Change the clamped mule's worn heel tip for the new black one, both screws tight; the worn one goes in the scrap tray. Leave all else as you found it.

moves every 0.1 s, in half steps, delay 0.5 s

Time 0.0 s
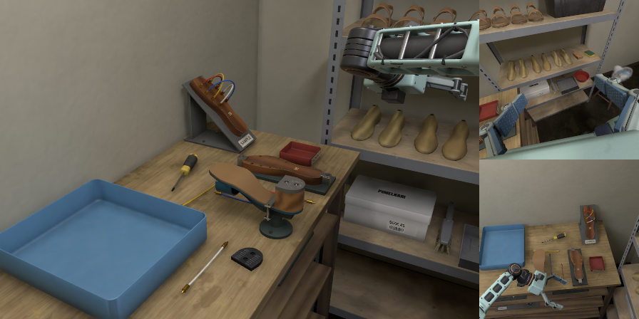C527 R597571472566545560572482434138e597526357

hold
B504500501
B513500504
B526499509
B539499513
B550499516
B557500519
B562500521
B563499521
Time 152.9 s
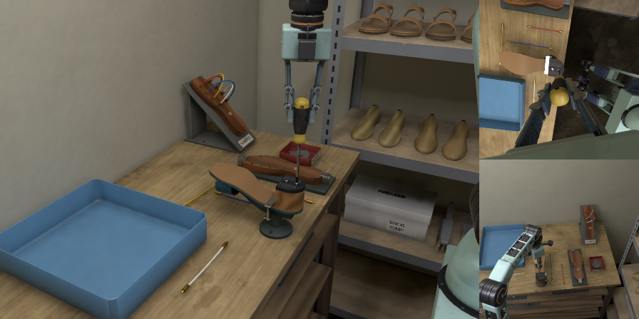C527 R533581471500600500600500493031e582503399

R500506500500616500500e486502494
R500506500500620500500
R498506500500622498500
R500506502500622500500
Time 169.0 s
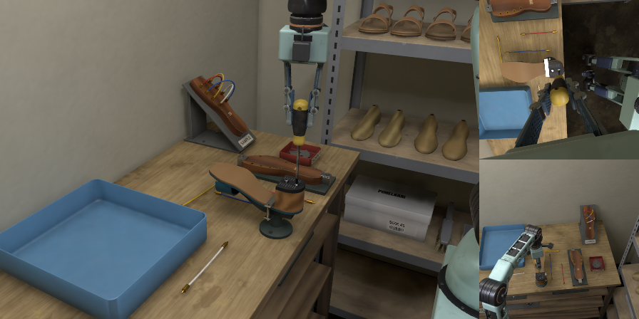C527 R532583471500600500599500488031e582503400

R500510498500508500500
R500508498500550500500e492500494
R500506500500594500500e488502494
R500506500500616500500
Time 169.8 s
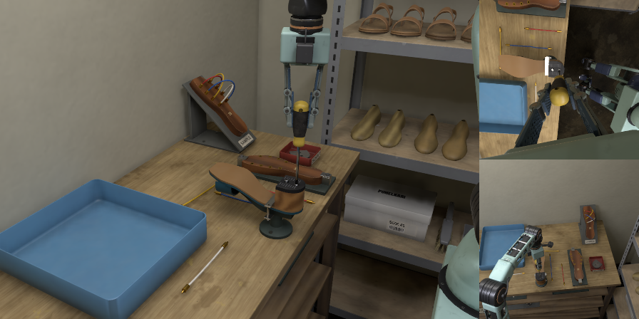C527 R532583472500600500595500468031e581503399

R500506500498620500500e482504492
R500506500498622500500
R500506498500620500500
R500506498500622500500
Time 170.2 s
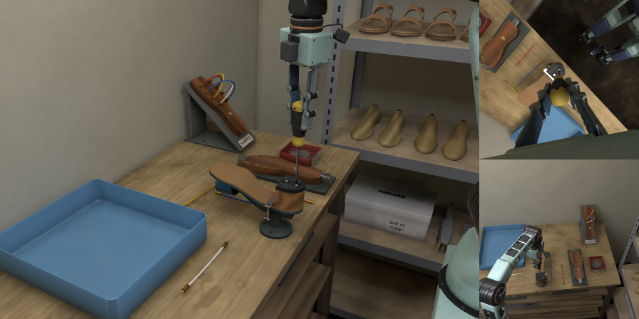C527 R532583472500600501524501403031e580503398

R500506498498622500500e478506490
R500506500498622500500
R498506498500620500500
R500506498500622500500e470508485
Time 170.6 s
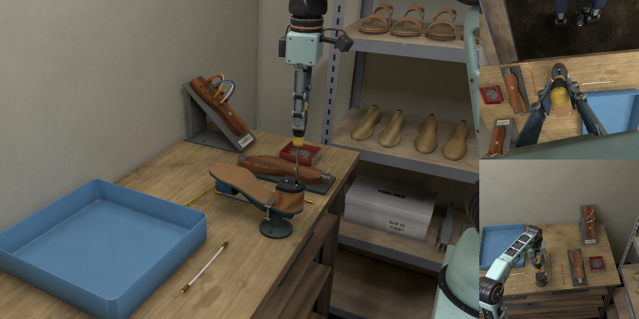C527 R532583472500600501439501420031e577504396

R500506498500622502500
R498506498500622500500
R498506498500622500500e454518481
R498506500500622500500
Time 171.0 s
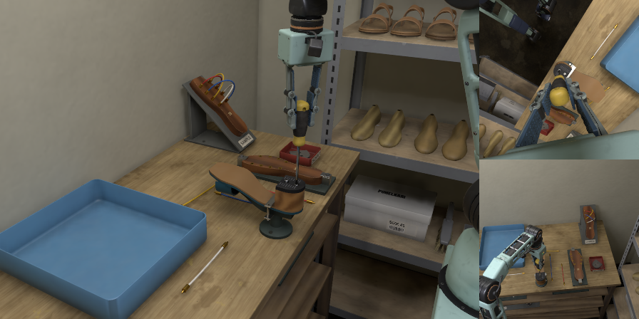C527 R532584472500600500401500486031e573505394

R500506500500622500500
R500504498500622500500
R500502498500614500500e442534481
R498494498500572498500
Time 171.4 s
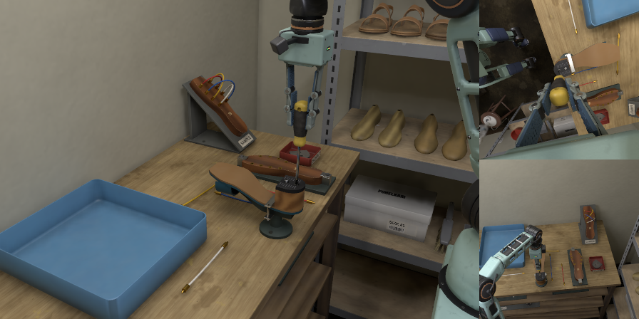C527 R533584472500600500436500577031e565507391

R498486500500520498500
R500488500500454500500
R502496500500406502500
R502500500500386500500
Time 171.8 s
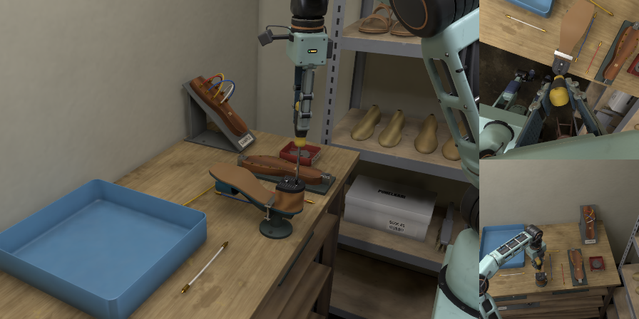C527 R533584472499600500508500600031e554513387

R500500500500382500500
R498500502498380500500
R500500502498380500500e536486519
R498500502500380502500
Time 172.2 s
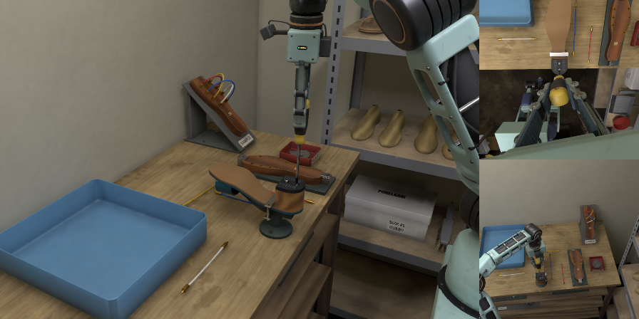C527 R532582472500600500504500600031e558511388

R498500498500380502500
R500500500500380500500
R500500500500380500500
R498500500500380500500
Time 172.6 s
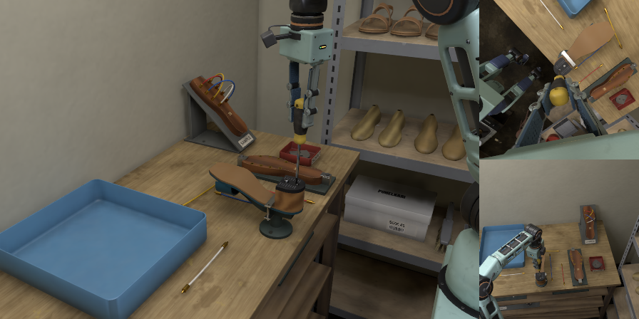C527 R532582472500600500418500558031e568507392

R500500498500382500500
R500500498500382498500e506498506
R500500498498382498500
R498500500498380500500
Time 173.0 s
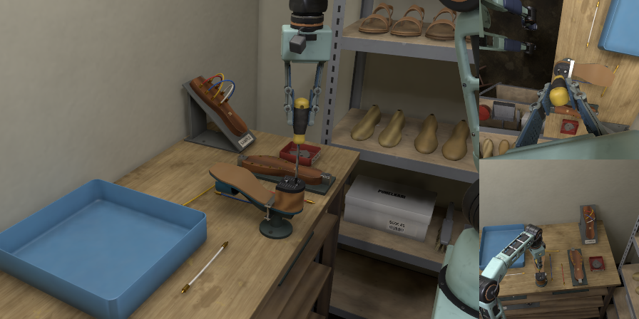C527 R532582472499600500402499483031e575504395

R500500500500380500500
R502500500500380500500
R500500498500382500500
R500500500498382500500
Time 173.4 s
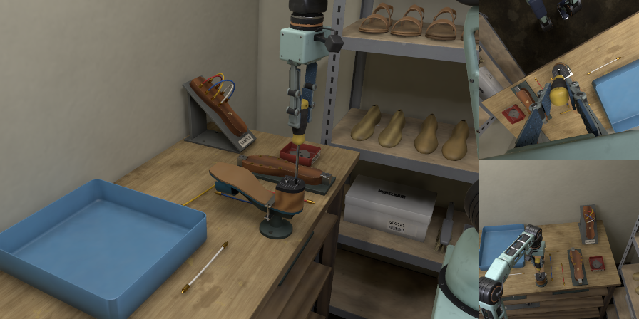C527 R532582472500600500452500412031e577504397

R500500500498382500500
R500500500500380500500
R500500500500388502500
R502500500500430502500
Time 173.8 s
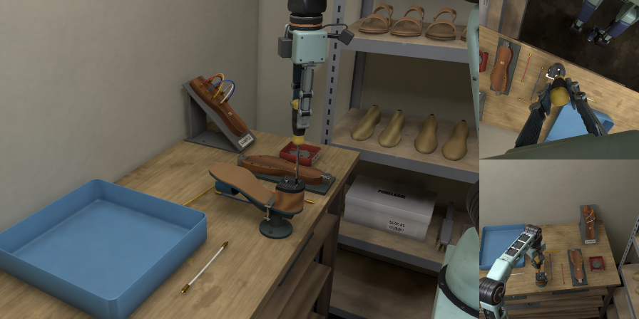C527 R532582471500600500549500413031e580503399

R500500500500476500500
hold
hold
R500508500500498500500
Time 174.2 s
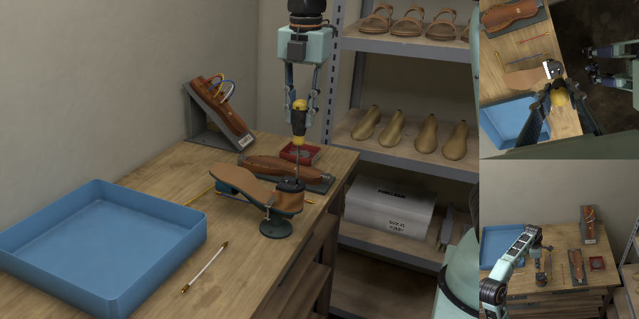C527 R532582471500600500598500482031e582503400

R502514500500506500500
R500510500500540500500e490502496
R500508500500576500500
R498508500500592498500
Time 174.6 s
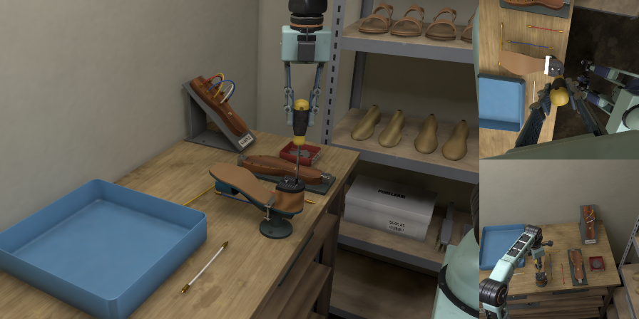C527 R532583471500600500600500492031e582503400

R500508500500596500500
R500508500500596500500
R502508500498598500500
R500508500498598500500
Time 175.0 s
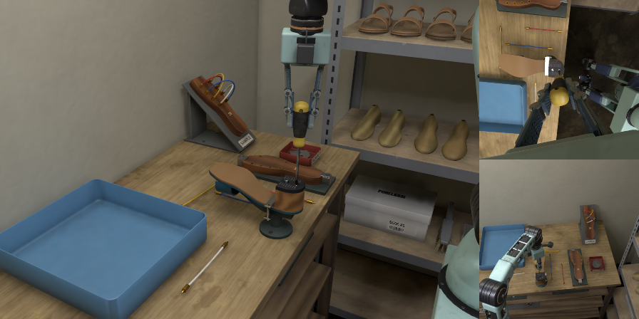C527 R532584472500600500594501465031e581503399

R500508500500598500500
R500508498500598500500e484504492
R500508500498592500500e482504494
R500508500498574500500e486504496
